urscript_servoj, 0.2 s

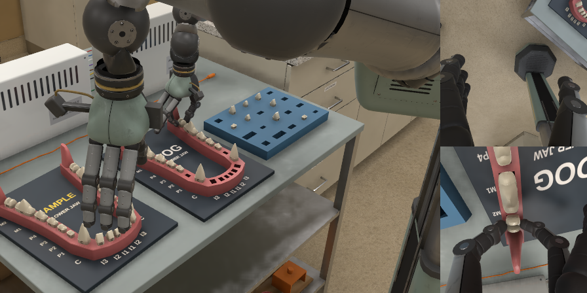R joints 53 52 -77 64 -63 -12 49, 526 -449 62, 3 0 -100, 67 74 2, 17, tips 0 -18 145, 23 95 135, 0 16 147, -23 97 134. L joints 133 60 -128 126 -78 17 -119, 425 317 403, 0 0 -100, 0 -100 0, 126, tips 0 76 145, 23 -74 147, 0 -74 147, -23 -74 147. Torso joints 901. Base. Camera 203 929 882, 13 -83 -54, -98 -18 5
servoj([0.9246, 0.9064, -1.3523, 1.1189, -1.0940, -0.2108, 0.8518]) # right
rq_move(221) # right
set_thumb([0.000, -0.018, 0.145]) # right
set_index([0.023, 0.095, 0.135]) # right
set_middle([0.000, 0.016, 0.147]) # right
set_ring([-0.023, 0.097, 0.134]) # right
servoj([2.3265, 1.0416, -2.2422, 2.1957, -1.3665, 0.2904, -2.0811]) # left
rq_move(0) # left
set_thumb([0.000, 0.076, 0.145]) # left
set_index([0.023, -0.074, 0.147]) # left
set_middle([0.000, -0.074, 0.147]) # left
set_ring([-0.023, -0.074, 0.147]) # left
set_torso([0.901])
set_base([0.000, 0.000, 0.0000])

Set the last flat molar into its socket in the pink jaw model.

servoj([0.9247, 0.9078, -1.3518, 1.1216, -1.0949, -0.2116, 0.8530]) # right
rq_move(252) # right
set_thumb([0.000, -0.015, 0.144]) # right
set_index([0.023, 0.094, 0.136]) # right
set_middle([0.000, 0.013, 0.146]) # right
set_ring([-0.023, 0.098, 0.134]) # right
set_base([0.000, 0.000, 0.0003])
